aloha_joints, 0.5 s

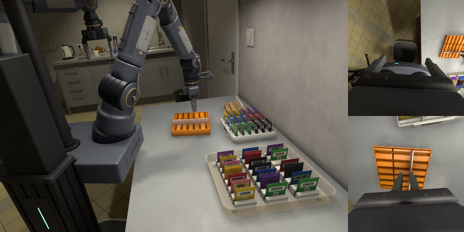R joints 22 17 -20 116 -15 33 50, 323 -437 109, 4 -1 -100, -98 -19 -4, 18. L joints -42 23 1 83 -15 88 46, 377 -1 381, 0 0 -100, 0 -100 0, 110. Torso joints 565. Base. Camera -605 -508 500, 89 17 -41, 13 -99 -11
[-0.734, 0.407, 0.025, 1.455, -0.262, 1.528, 0.801, 1.00, 0.381, 0.302, -0.352, 2.028, -0.265, 0.570, 0.874, 0.16, 0.565, 0.000, 0.000, 0.000]

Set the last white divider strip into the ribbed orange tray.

[-0.734, 0.407, 0.025, 1.456, -0.262, 1.528, 0.802, 1.00, 0.539, 0.434, -0.226, 1.758, -0.242, 0.663, 0.428, 0.16, 0.565, 0.000, 0.000, 0.000]
